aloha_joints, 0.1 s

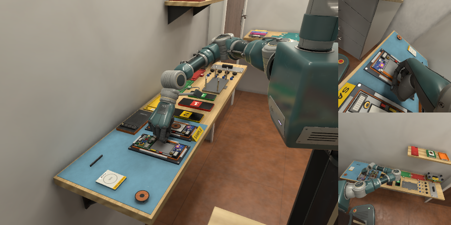R joints 73 69 -91 122 89 -44 -23, 414 -132 815, 0 -1 -100, 33 94 0, 0, tips 17 40 105, 20 53 107, 6 46 61, -10 43 54, -22 43 50. Torso joints 617. Base. Camera 329 586 1325, 9 -87 -48, -100 -10 0
[1.279, 1.207, -1.590, 2.136, 1.554, -0.774, -0.397, 0.00, 0.017, 0.040, 0.105, 0.020, 0.053, 0.107, 0.006, 0.046, 0.061, -0.010, 0.043, 0.054, -0.022, 0.043, 0.050, 0.617, 0.000, 0.000, 0.000]

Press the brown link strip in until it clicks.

[1.276, 1.207, -1.591, 2.137, 1.549, -0.771, -0.395, 0.00, 0.018, 0.043, 0.104, 0.021, 0.051, 0.105, 0.006, 0.044, 0.067, -0.010, 0.042, 0.059, -0.021, 0.040, 0.054, 0.617, 0.000, 0.000, 0.000]
